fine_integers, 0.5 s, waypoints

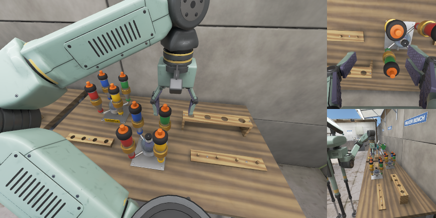R 521 20 337, 1 0 -100, -3 100 0, 90. Base. Head 8 42. Camera 239 12 591, 74 10 -67, 14 -99 0
52109,2029,33723,-543,31334,64,8996,0,0,0,1389,7320

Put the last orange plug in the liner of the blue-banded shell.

46119,-8393,33990,-211,31429,-92,8998,-4,-5,1,1383,7320
